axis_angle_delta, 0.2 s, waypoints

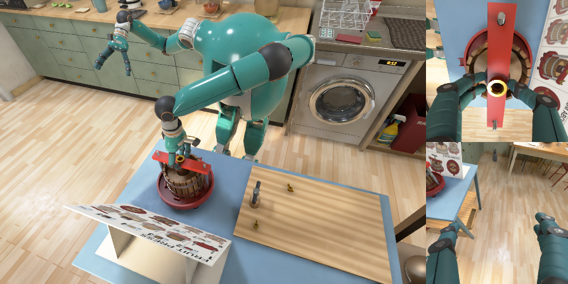R 286 -516 1064, 75 11 -65, 27 -95 16, 126, tips 0 -75 146, 12 74 147, -12 74 147. L 524 -4 955, -2 -1 -100, 99 14 -2, 35, tips 0 26 145, 12 -26 146, -12 -26 146. Base. Camera 893 357 1581, -58 -35 -73, -47 88 -5

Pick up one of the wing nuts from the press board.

right position: 0.0 0.0 0.0
left position: 0.2 0.1 2.0; rotation: -0.19 -0.25 -0.95 0.2; gripper: 3.4; thumb: 0.0 -0.2 -0.1; index: 0.0 0.1 -0.1; middle: 0.0 0.1 -0.1
base: 0.0 0.0 0.0
